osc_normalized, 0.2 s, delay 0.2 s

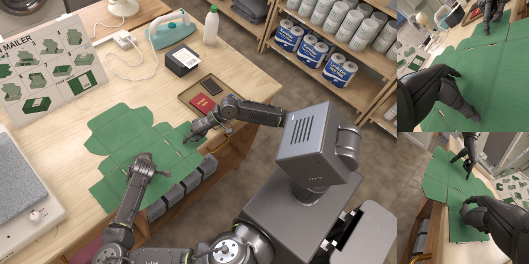R 479 -172 862, 6 8 -100, 56 82 10, 0, tips 28 66 79, 24 96 100, 5 34 54, -8 32 50, -18 32 46. L 517 59 871, 0 0 -100, -75 66 0, 62, tips 13 10 103, 13 -91 103, 5 -37 62, -9 -33 56, -18 -32 51. Base. Camera 80 405 1945, 32 -46 -83, -74 -66 9

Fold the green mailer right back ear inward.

[0.000, 0.000, 0.000, 0.000, 0.000, 0.000, 1.00, 0.000, 0.000, 0.000, -0.005, -0.007, 0.004, 0.000, 0.000, 0.000, 0.000, 0.000, 0.000, 0.000, 0.000, 0.000, 0.000, 0.000, 0.000, 0.000, 0.000, 0.000, -0.52, 0.000, 0.000, 0.000, 0.000, 0.000, 0.000, 0.000, 0.000, 0.000, 0.000, 0.000, 0.000, 0.000, 0.000, 0.000, 0.000, 0.000, 0.000]
